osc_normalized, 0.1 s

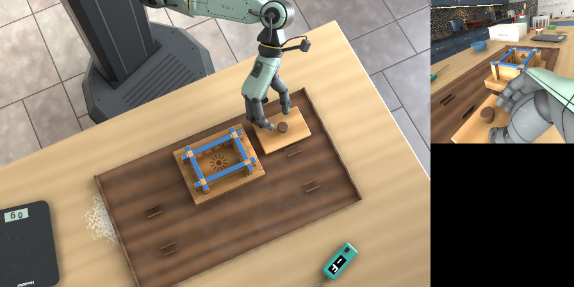R 608 11 57, 66 -9 -74, -13 -99 0, 42, tips 19 26 149, 31 87 150, 8 87 150, -13 48 79. Base. Camera 783 -400 1315, -18 19 -96, 72 69 0

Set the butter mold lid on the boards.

[0.023, -0.008, -0.002, 0.000, 0.000, 0.000, 0.27, 0.000, 0.000, 0.000, 0.000, 0.000, 0.000, 0.000, 0.000, 0.000, 0.000, 0.000, 0.000, 0.000, 0.000, 0.000]
